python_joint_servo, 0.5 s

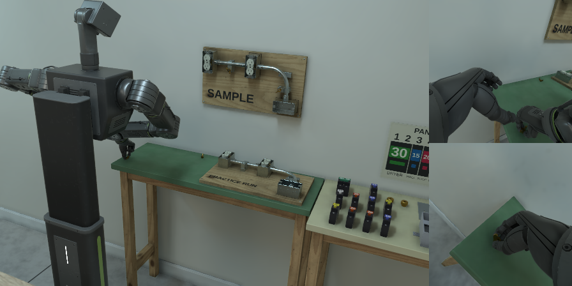R joints 52 -2 -100 84 15 -78 91, 416 141 903, 0 0 -100, 99 16 0, 6, tips 13 31 104, 20 47 106, 4 50 105, -8 36 47, -18 35 43. L joints 64 84 -99 123 11 -3 111, 432 219 1067, 7 -71 -70, -99 3 -14, 64, tips 13 -1 104, 18 -78 105, 3 -77 105, -11 -78 102, -23 -79 90. Torso joints 882. Base. Camera -1105 -1004 1717, 85 37 -36, 41 -91 3
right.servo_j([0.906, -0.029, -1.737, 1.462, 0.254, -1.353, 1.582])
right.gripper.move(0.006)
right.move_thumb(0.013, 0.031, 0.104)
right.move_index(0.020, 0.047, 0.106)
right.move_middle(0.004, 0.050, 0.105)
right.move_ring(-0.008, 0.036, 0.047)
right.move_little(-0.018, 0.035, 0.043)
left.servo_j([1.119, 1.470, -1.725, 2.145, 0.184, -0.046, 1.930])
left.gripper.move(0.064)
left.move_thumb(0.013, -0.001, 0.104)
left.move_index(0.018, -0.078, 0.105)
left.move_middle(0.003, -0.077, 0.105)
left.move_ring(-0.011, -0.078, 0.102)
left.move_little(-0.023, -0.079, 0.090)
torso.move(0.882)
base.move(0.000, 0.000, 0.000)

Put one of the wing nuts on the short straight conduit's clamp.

right.servo_j([1.348, 0.112, -1.983, 1.799, 0.615, -1.444, 2.011])
right.gripper.move(0.000)
right.move_thumb(0.014, 0.041, 0.100)
right.move_index(0.019, 0.041, 0.103)
right.move_middle(0.004, 0.046, 0.103)
right.move_ring(-0.009, 0.036, 0.046)
left.servo_j([1.099, 1.470, -1.706, 2.145, 0.172, -0.048, 1.938])
left.move_thumb(0.012, -0.001, 0.104)
left.move_ring(-0.011, -0.079, 0.102)
left.move_little(-0.023, -0.079, 0.091)
torso.move(0.883)
